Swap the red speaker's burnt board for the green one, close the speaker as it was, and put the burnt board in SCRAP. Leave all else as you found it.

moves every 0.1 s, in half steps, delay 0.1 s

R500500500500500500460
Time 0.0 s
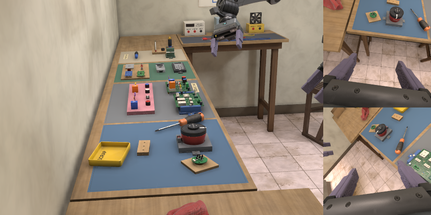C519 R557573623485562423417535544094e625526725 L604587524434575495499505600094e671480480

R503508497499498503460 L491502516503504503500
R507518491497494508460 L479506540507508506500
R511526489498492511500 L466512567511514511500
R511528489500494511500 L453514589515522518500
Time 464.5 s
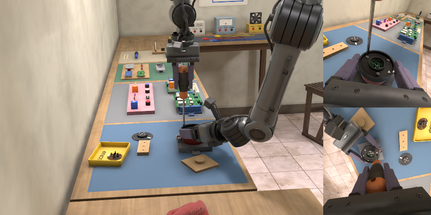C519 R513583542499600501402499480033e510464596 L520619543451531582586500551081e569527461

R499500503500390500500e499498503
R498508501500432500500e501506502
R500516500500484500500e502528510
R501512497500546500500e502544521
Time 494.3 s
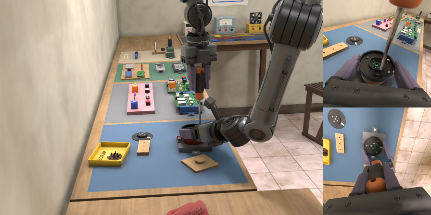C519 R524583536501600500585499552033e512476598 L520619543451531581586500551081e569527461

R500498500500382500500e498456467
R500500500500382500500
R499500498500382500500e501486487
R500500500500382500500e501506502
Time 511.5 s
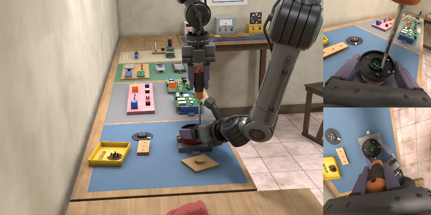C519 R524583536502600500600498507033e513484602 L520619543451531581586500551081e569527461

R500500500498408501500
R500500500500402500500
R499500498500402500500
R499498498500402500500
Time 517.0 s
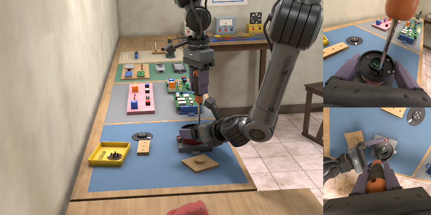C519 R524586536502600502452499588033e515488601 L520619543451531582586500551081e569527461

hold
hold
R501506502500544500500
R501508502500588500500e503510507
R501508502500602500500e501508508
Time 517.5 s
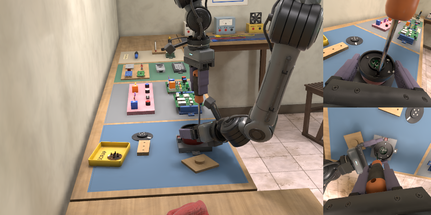C519 R524586536502600501473499596033e515489602 L520619543451531582586500551081e569527461

R501508502500596500500e500502504
R501508502500560500500e498496501
R501508502500522500500
hold
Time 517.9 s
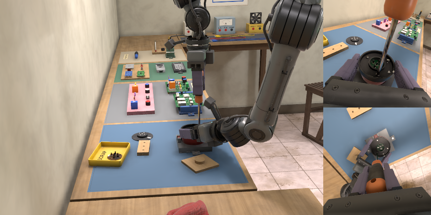C519 R524586536502600500527499596033e515488603 L520619543451531582586500551081e569527461

hold
R501508502500544500500
R501508502500586500500e506518510
R501508502500602500500e504512509
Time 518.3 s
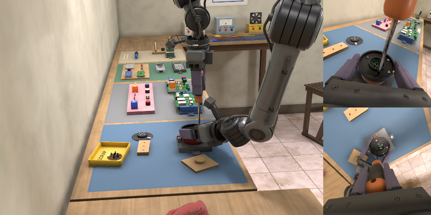C519 R524586536502600500548499587033e515490604 L520619543451531582586500551081e569527461

R501508502500604500500e506514509
R501508502500604500500e503508507
R501508502500596500500e506512509
R503508501500560500500
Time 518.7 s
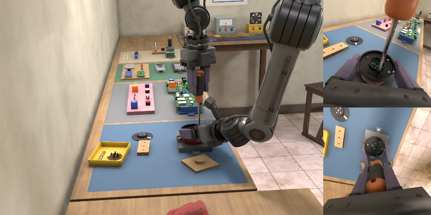C519 R524586536502600498595499530033e516492605 L520619543451531582586500551081e569527461

hold
hold
hold
R503508501498544501500e498496501
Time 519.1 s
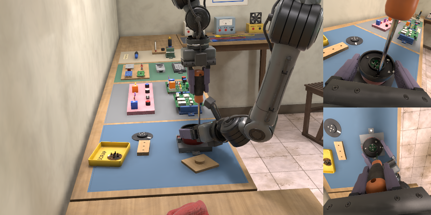C519 R524586536501600498599499513033e516492606 L520619543451531582586500551081e569527461

R503508501498588501500e499500503
R501508502500602500500e501502502
R501508502500596500500e502504499
R501506502498560501500e501502502
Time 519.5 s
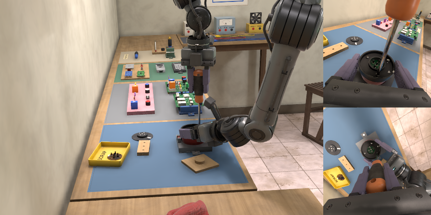C519 R524586536500600498589499455033e516492606 L520619543451531582586500551081e569527461

R503506501498522501500
hold
hold
R500498500
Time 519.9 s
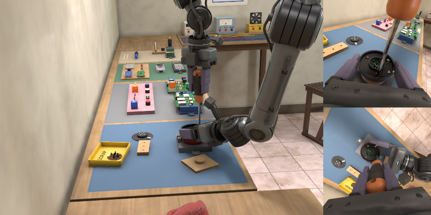C519 R524586537499600498580499440033e516492606 L520619543451531582586500551081e569527461

R500490500500494500500e489476494
R499488498500456500500e483456483
R499492498500412500500e484454481
R502498499500392500500
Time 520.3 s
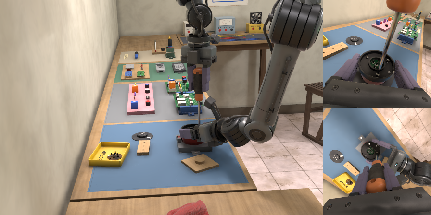C519 R524584536500600498595499470033e513485604 L520619543451531582586500551081e569527461

R502498499500390500500
R501498497500390500500
R499500498501388502500
R500500500501388502500
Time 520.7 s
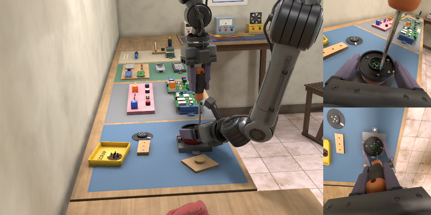C519 R524584536501600499580500560033e512478600 L520619543451531582586500551081e569527461

R500500500500390500500
R500500500500390500500
R500498500500388500500
R502498499500388500500e501490487
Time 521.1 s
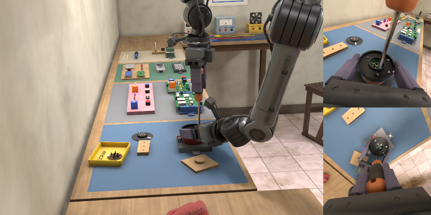C519 R524584536502600500509500600033e511470594 L520619543451531582586500551081e569527461

R500500500500390500500e502508495
R500502500500390500500e502508495
R499498498500388500500e502500493
R502498499500388500500e501502497
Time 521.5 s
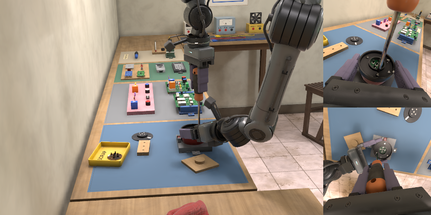C519 R524584536501600502440499580033e512471593 L520619543451531582586500551081e569527461

R502500499500388500500e501504497
R500500500500388500500e500500500
R500500500500388500500e500500500
R500500500500390500500e500500500
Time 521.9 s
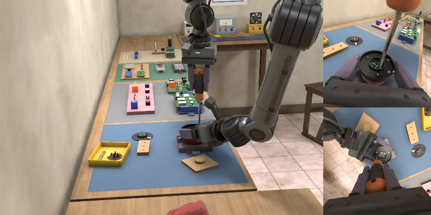C519 R524584536499600502400499508033e512471593 L520619543451531582586500551081e569527461

R501500502500390500500e499498503
R500500500500388500500e499498503
R500500500500396500500e500504504
R500498500500436500500e499508509
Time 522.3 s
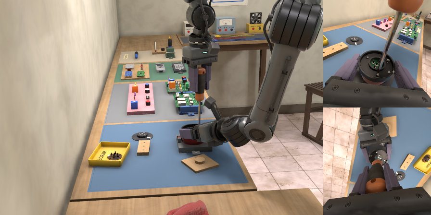C519 R525584536498600501426499433033e511471594 L520619543451531582586500551081e569527461

R500498500500478500500
R500500500
hold
R500502500
R500512500
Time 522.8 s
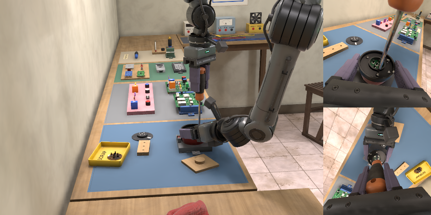C519 R524584537498600501433499426033e511472594 L520619543451531582586500551081e569527461

R502518499500506500500
R502514499500536500500
R500508500501568502500
R500508500499584503500
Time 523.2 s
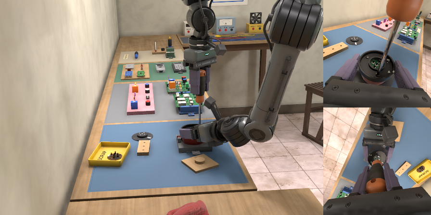C519 R525586536498600501421500439033e512476595 L520619543451531582586500551081e569527461

R498508501498586501500
R498508501498588501500
R500508500500582500500
R500508500501552502500
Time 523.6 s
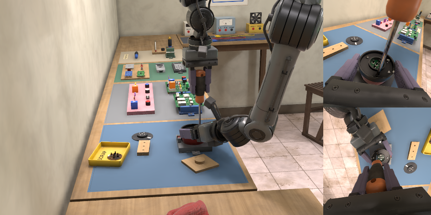C519 R525586536500600502400499506033e513482598 L520619543451531582586500551081e569527461

hold
hold
R499508503
R499508503498508501500
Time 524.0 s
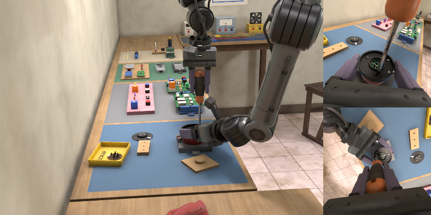C519 R525586536500600502401499514033e514483599 L520619543451531581586500551081e569527461

R499508503501544502500
R500508500501582502500
R500508500501600502500
R499508503500604500500e506518510
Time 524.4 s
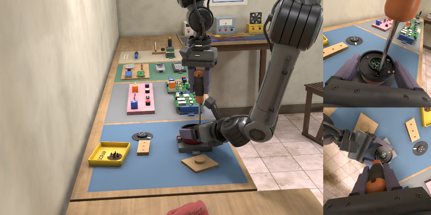C519 R525586536500600502415499552033e515488601 L520619543451531582586500551081e569527461

R499508503500604500500e503510507
R499508503500596500500e501502502
R501508502501560502500e499496498
R501508502501522502500
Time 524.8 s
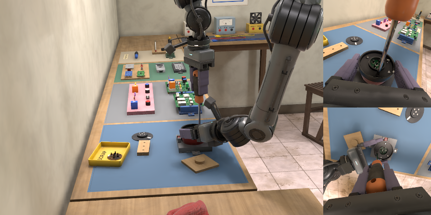C519 R524586536502600501469500595033e515488602 L520619543451531582586500551081e569527461

hold
hold
R499508503500544500500
R499508503500588500500e503512507
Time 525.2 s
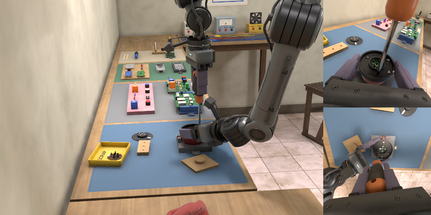C519 R525586536502600501485499599033e515489602 L520619543451531582586500551081e569527461

R499508503500604500500e504512509
R501508502500598500500e505514507
R501508502501562502500e503508503
hold
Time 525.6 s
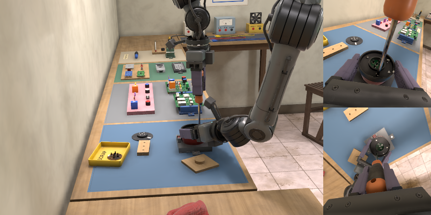C519 R524586536502600499544500590033e515490604 L520619543451531582586500551081e569527461

hold
hold
R501504502
R501500502500502500500
R500492500
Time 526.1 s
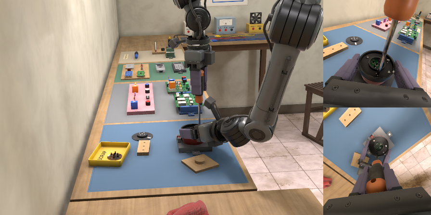C519 R525586536502600499547500588033e515490604 L520619543451531582586500551081e569527461

R500486500502494499500e490474491
R499482503502456499500e483452483
R500484504502414499500e483448483
R502492510500394500500
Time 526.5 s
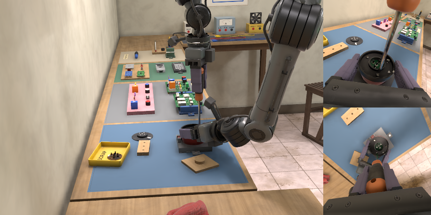C519 R524583537502600501516499599033e513482601 L520619543451531582586500551081e569527461

R501496514500390500500
R501498519500390500500e493472498
R501498519500390500500
R500498522500390500500
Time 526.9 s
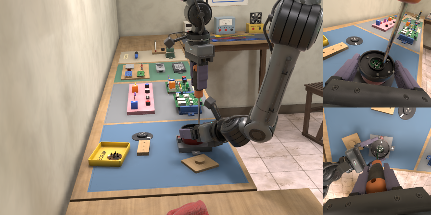C519 R525582540501600502446499584033e511475601 L520619543451531582586500551081e569527461

R501498523500392500500
R501498523502392499500
R500498522502390499500
R500498517500390500500
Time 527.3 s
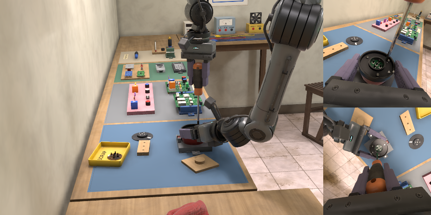C519 R525582545499600502402499517033e509467600 L520619543451531582586500551081e569527461

R500498515500390500500e496490512
R499502509500390500500e497508520
R501506504500398500500e499506509
R500502500500438500500
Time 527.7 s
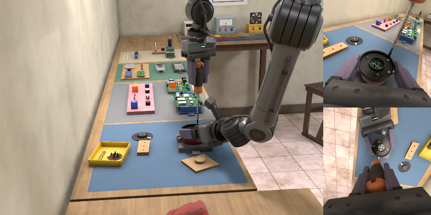C519 R525582548497600501426498432033e509465602 L520619543451531582586500551081e569527461

R499500498502478499500
hold
R502500499500500500500
hold
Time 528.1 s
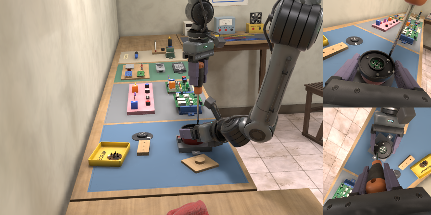C519 R524582548497600501433499425033e509465601 L520619543451531582586500551081e569527461

R500502500
R498514501
R499524503499508498500
R501516502499550498500
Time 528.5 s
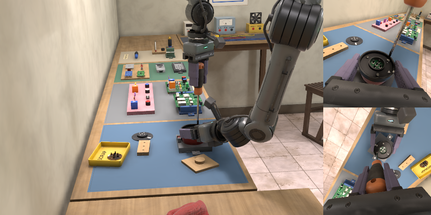C519 R524585548498600501431500427033e509467601 L520619543451531582586500551081e569527461

R500508500500594500500
R502506499501614502500
R500506500500618500500
R500506500498620501500
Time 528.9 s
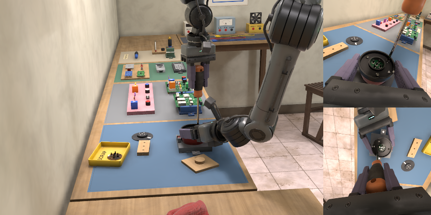C519 R524585548499600502401499485033e510475606 L520619543451531582586500551081e569527461

R501506502498620501500
R500506500500620500500
R500506500500620500500
R500506500500620500500
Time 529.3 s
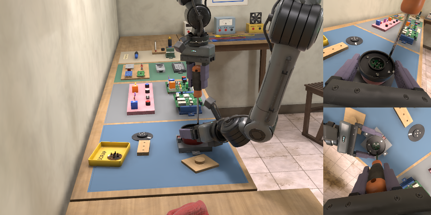C519 R524585548501600502427499568033e512484611 L520619543451531582586500551081e569527461

R500506500500618500500
R500506500499620498500e508518514
R501506502499620498500e503508514
R501506502500620500500e504510511
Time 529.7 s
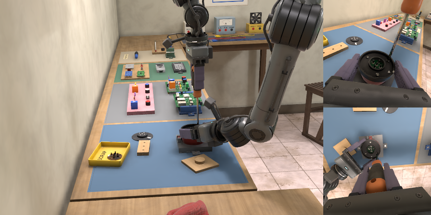C519 R524585548502600500508499600033e514488615 L520619543451531582586500551081e569527461

R503506501500620500500e504512511
R500506500500620500500e507516512
R500506500500620500500e506510509
R502506499500620500500
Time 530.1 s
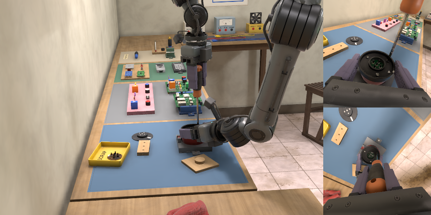C519 R524585548502600499583499556033e515490617 L520619543451531582586500551081e569527461

R501506502500618500500e504508509
R501506502497618499500e503506507
R500506500497620499500e508514510
R502506499500620500500e506512504
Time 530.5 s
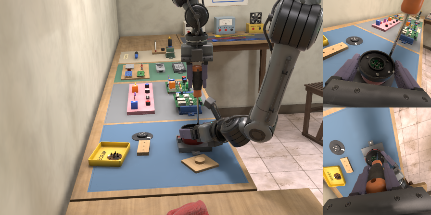C519 R524585548500600498596499471033e516493618 L520619543451531582586500551081e569527461

R502506499500612500500
R502506499498570501500
R500506500498526501500
R500506500
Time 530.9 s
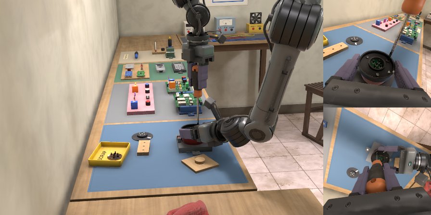C519 R524585548499600498559500420033e517495619 L520619543451531582586500551081e569527461

hold
R502504499e498496501
R502498499e493486498
R500490500500492500500e488476496
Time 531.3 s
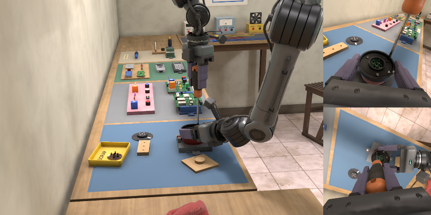C519 R524585548499600498559499419033e516494619 L520619543451531582586500551081e569527461

R499488498500450500500e482462492
R499494498500406500500e480458488
R500498500500386500500
R500498500500382500500
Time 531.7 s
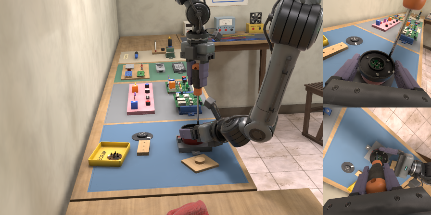C519 R524584548500600498594499465033e513486616 L520619543451531582586500551081e569527461

R499498498500382500500
R499500498500382500500
R500500500500382500500
R502500499500382500500
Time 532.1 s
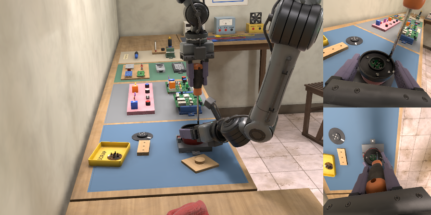C519 R524584548502600498591499541033e511479613 L520619543451531582586500551081e569527461

R502500499500382500500e491462471
R499500498500382500500
R500498500500382500500
R502498499500382500500e496458467
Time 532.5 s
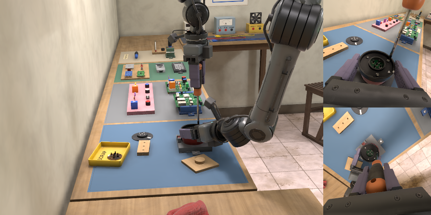C519 R524584548502600500524499597033e509471606 L520619543451531582586500551081e569527461

R502500499500382500500
R500500500500382500500e499486487
R501500502500382500500e500504504
R501500502500382500500e500500500
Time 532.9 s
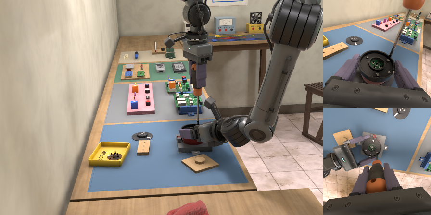C519 R524584548501600502440499580033e509467602 L520619543451531582586500551081e569527461

R500500500500382500500e500500500
R499500498500382500500
R500500500500382500500e499484492
R500498500500382500500e500484489
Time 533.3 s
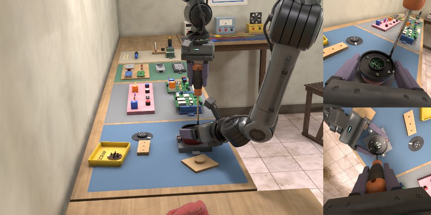C519 R524584548499600502400499492033e509465600 L520619543451531582586500551081e569527461

R501500502500382500500
R500500500500390500500e500488494
R499508498500432500500e499512509
R500516500500484500500e500530517
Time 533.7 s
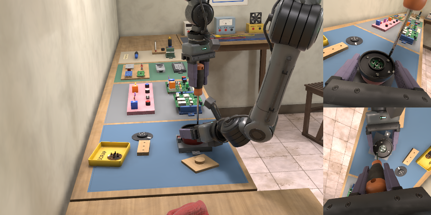C519 R524584548498600501430499429033e509464599 L520619543451531582586500551081e569527461

R499512498500546500500e502544527
R500508500500594500500
R500508500498616501500
R500508500498620501500
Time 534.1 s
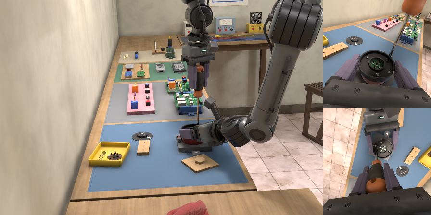C519 R524585548499600502407499464033e510473605 L520619543451531582586500551081e569527461

R500508500500620500500
R500508500500620500500
R501508502500622500500e509534522
R501508502498622501500e508528520
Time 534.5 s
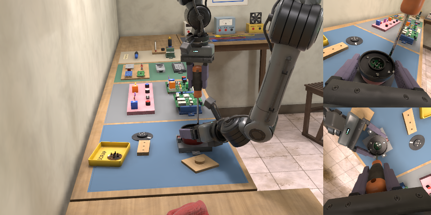C519 R524585548501600502419499559033e511481610 L520619543451531582586500551081e569527461

R500508500500620500500e510532520
R500508500500620500500e514538518
R500508500500622500500
R501508502500620500500e511526517
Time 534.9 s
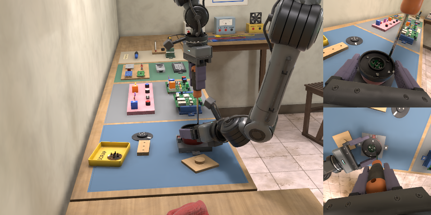C519 R524585548502600501496499600033e514488614 L520619543451531582586500551081e569527461

R501508502500620500500e507516512
R503508501500620500500e507514512
R503508501500620500500e504510511
R500508500500622500500e507516512
